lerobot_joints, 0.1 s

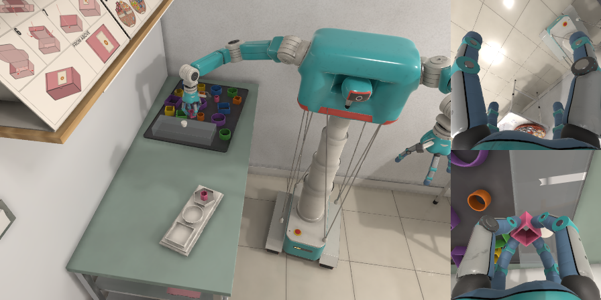R joints -40 60 39 94 70 -89 18, 138 -698 972, 0 0 -100, 73 -68 0, 23, tips 0 -17 123, 18 0 122, 0 19 122, -18 0 122. L joints 87 54 -60 94 -81 104 -31, 474 213 1223, 0 0 -100, 0 -100 0, 126, tips 0 73 123, 73 0 123, 0 -73 123, -73 0 123. Torso joints 580. Base. Camera 1297 -180 1929, -69 -20 -69, -29 96 1
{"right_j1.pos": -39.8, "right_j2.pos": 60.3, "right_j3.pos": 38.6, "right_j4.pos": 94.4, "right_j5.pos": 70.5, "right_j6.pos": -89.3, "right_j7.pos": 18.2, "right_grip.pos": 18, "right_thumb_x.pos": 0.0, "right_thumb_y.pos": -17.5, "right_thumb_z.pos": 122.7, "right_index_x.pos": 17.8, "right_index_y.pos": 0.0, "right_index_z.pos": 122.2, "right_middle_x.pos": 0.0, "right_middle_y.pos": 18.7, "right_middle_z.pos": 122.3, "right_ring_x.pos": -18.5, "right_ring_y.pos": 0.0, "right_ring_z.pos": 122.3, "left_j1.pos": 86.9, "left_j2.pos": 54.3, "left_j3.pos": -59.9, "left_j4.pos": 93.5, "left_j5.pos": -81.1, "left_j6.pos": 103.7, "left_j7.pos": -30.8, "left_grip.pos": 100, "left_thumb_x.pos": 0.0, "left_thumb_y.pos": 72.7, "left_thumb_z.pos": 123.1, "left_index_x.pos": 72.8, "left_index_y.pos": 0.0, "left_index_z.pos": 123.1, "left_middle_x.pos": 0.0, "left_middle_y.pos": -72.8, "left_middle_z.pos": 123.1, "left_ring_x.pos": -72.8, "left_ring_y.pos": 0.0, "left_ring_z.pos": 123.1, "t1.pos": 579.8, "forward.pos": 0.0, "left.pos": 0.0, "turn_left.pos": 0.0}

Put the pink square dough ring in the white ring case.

{"right_j1.pos": -33.1, "right_j2.pos": 64.6, "right_j3.pos": 31.1, "right_j4.pos": 95.1, "right_j5.pos": 71.4, "right_j6.pos": -89.3, "right_j7.pos": 21.3, "right_grip.pos": 6, "right_thumb_x.pos": 0.0, "right_thumb_y.pos": -6.5, "right_thumb_z.pos": 117.0, "right_index_x.pos": 2.9, "right_index_y.pos": 0.0, "right_index_z.pos": 114.6, "right_middle_x.pos": 0.0, "right_middle_y.pos": 2.9, "right_middle_z.pos": 114.6, "right_ring_x.pos": -2.7, "right_ring_y.pos": 0.0, "right_ring_z.pos": 114.6, "left_j1.pos": 86.9, "left_j2.pos": 54.2, "left_j3.pos": -60.0, "left_j4.pos": 93.4, "left_j5.pos": -81.1, "left_j6.pos": 103.7, "left_j7.pos": -30.8, "left_grip.pos": 100, "left_thumb_x.pos": 0.0, "left_thumb_y.pos": 72.7, "left_thumb_z.pos": 123.1, "left_index_x.pos": 72.8, "left_index_y.pos": 0.0, "left_index_z.pos": 123.1, "left_middle_x.pos": 0.0, "left_middle_y.pos": -72.8, "left_middle_z.pos": 123.1, "left_ring_x.pos": -72.8, "left_ring_y.pos": 0.0, "left_ring_z.pos": 123.1, "t1.pos": 579.4, "forward.pos": 0.0, "left.pos": 0.0, "turn_left.pos": 0.0}
